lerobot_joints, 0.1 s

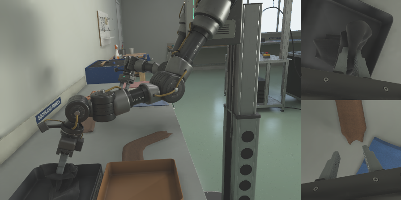R joints 21 -8 32 93 38 -101 -108, 521 -357 934, 32 28 -91, 67 -74 0, 50. L joints 31 13 24 58 -15 -69 -4, 640 495 908, 37 6 -93, 15 -99 0, 15. Torso joints 941. Base. Camera 338 1214 1321, 0 -96 -27, -100 1 -5
{"right_j1.pos": 20.8, "right_j2.pos": -7.7, "right_j3.pos": 31.6, "right_j4.pos": 92.7, "right_j5.pos": 37.9, "right_j6.pos": -100.9, "right_j7.pos": -108.2, "right_grip.pos": 45, "left_j1.pos": 30.6, "left_j2.pos": 13.3, "left_j3.pos": 24.4, "left_j4.pos": 57.9, "left_j5.pos": -15.2, "left_j6.pos": -69.4, "left_j7.pos": -3.9, "left_grip.pos": 13, "t1.pos": 940.7, "forward.pos": 0.0, "left.pos": 0.0, "turn_left.pos": 0.0}

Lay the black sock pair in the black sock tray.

{"right_j1.pos": 20.8, "right_j2.pos": -7.7, "right_j3.pos": 31.6, "right_j4.pos": 92.7, "right_j5.pos": 37.9, "right_j6.pos": -100.9, "right_j7.pos": -108.1, "right_grip.pos": 45, "left_j1.pos": 30.9, "left_j2.pos": 13.5, "left_j3.pos": 24.8, "left_j4.pos": 56.4, "left_j5.pos": -15.4, "left_j6.pos": -69.0, "left_j7.pos": -4.1, "left_grip.pos": 7, "t1.pos": 940.7, "forward.pos": 0.0, "left.pos": 0.0, "turn_left.pos": 0.0}
